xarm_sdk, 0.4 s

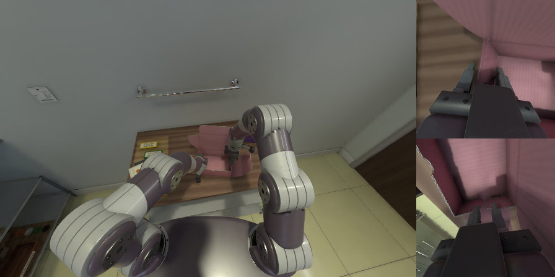R 465 -130 74, 3 0 -100, 100 -9 3, 27. L 493 60 34, 65 6 -75, -9 -98 -16, 50. Base. Head 0 48. Camera 17 2 754, 67 0 -74, 0 -100 0
right.set_servo_cartesian([465.1, -130.0, 73.9, 178.4, 0.0, 84.9])
right.set_gripper_position(247)
left.set_servo_cartesian([493.3, 60.3, 33.8, -168.2, -39.5, -13.1])
left.set_gripper_position(452)
base.move(0.0, 0.0, 0.0)
head.move(0.1, 48.1)

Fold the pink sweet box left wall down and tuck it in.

right.set_servo_cartesian([461.2, -130.4, 64.8, 179.7, 0.1, 84.7])
right.set_gripper_position(251)
left.set_servo_cartesian([493.5, 57.9, 26.2, -167.7, -39.2, -13.3])
base.move(0.1, 0.0, 0.0)
